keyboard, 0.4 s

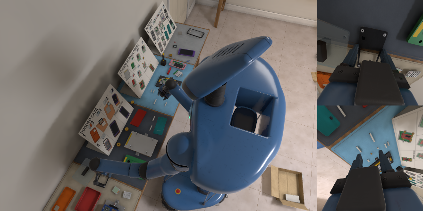R -29 1373 927, -27 93 25, -69 -37 62, 50. L -424 1499 386, 0 100 0, 95 0 -31, 67. Base. Camera 1518, -3 85 52, 100 4 0

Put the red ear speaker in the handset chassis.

L> d6 r29 s3 q1 j2 x9
